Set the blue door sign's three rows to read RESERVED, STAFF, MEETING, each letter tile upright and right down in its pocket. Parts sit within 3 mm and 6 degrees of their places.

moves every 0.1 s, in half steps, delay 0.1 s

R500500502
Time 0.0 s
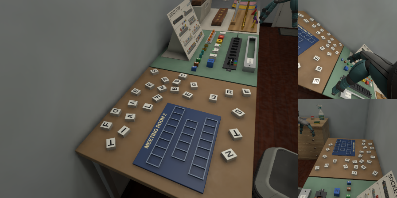C541 R606558410500600500421500561081t513490603i518589604m503590605e704512375

B502503501
B507509505
B515518510
B523528514
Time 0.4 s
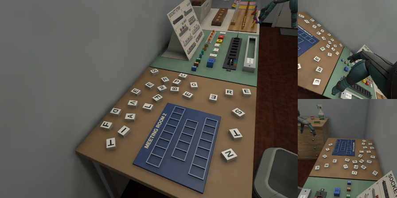C541 R604558409500600500420500561081t513490603i518589604m503590605e702512374

B530537518
B535544522
B539549525
B541552527
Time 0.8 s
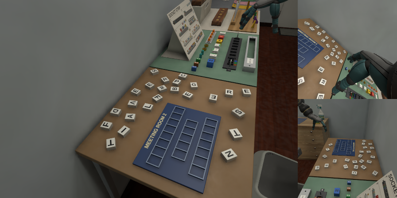C541 R581558398500600500417500556081t513490603i518589604m503590605e684512369

B542554528
B542553527
B541551526
B538547524
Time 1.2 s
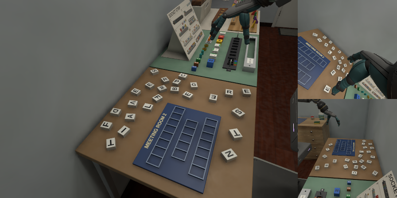C541 R552558380500600500413500549081t513490603i518589604m503590605e657512360

B533542522
B527535518
B520526513
B513516508
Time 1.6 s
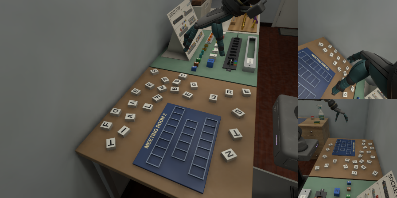C541 R531558365500600500410500544081t513490603i518589604m503590605e636512351

B506507504
hold
hold
hold
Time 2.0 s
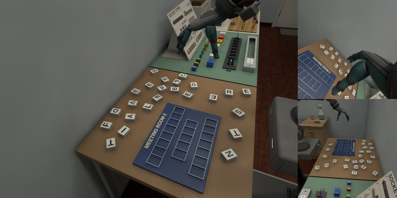C541 R528558363500600500410500543081t513490603i518589604m503590605e631512348

hold
hold
hold
R485502508500492500500
R466506518500482500500t500502501i500498501m500497500
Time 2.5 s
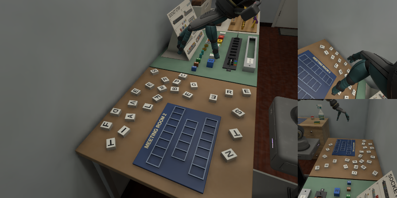C541 R528558363500600500410500543081t513490603i518589604m503590605e631512348

R425524540500458500500t500508501i500492501m500492500
R393546566500434500500t500511501i500489501m500488500
R380574598500416500500t500512500i500488500m500488500
R388598621500408502500t500509500m500493500
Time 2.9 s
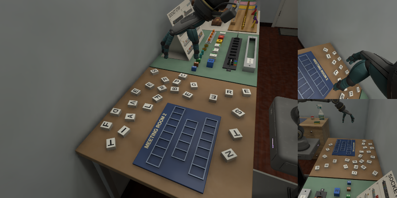C541 R514563370501600500401501516068t513499605i518579606m503580605e620513351

R413620643498404502500t500510500i500495500
R439632653499406504500t500503500i500498500m500498500
R469628649499416504500t500506500i500496500m500498500
R489612631499432504500t501517498i500489499m500494499
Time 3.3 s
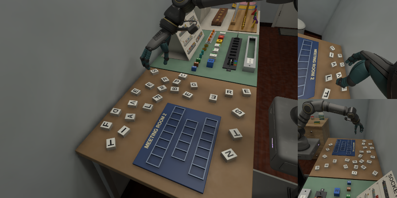C541 R499584394501600501409502459054t513508605i518573605m503575605e593526367

R500580591498454502500t500501500i500499500m500499500
R505548554500472502500t500495500i500502500m500498500
R503520522
hold
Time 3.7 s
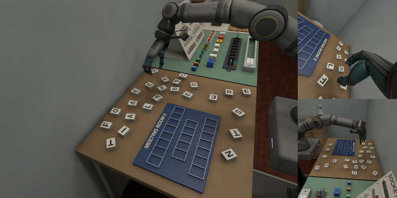C541 R499598410500600500423500436048t513511604i518570605m503572605e582549384

hold
R500498502
hold
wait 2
R502506500e500508502
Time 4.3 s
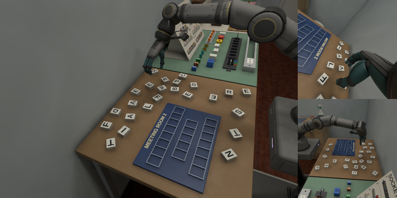C541 R499598410500600500424500435051t513508604i518571605m503571605e581550385

R502520500e500522502
R500536500e500538502
R500550500e498548500
R500562500e498554500
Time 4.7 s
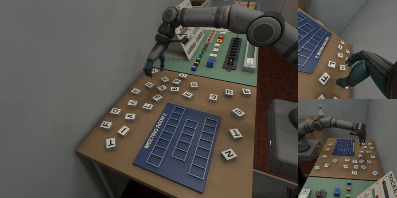C541 R499602410500600500424500435051t513508604i518571605m503571605e581553385

R500566500e500556500
R500558500e500556502
R500554502e500554500
R502552500e500552500
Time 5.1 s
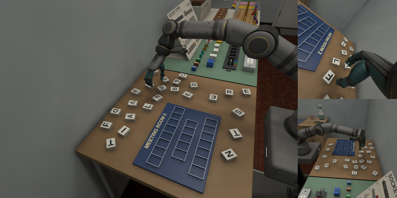C541 R499614410500600500424500435051t513508604i518571605m503571605e581563385

R500552500e500554500
R500552500e500556500
R500552500e498556500
R500550500e500554500
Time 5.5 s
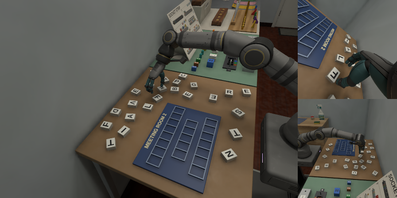C541 R499623410500600500424500435051t513508604i518571605m503571605e581573385

R502538500e500552500
R502522502
hold
hold
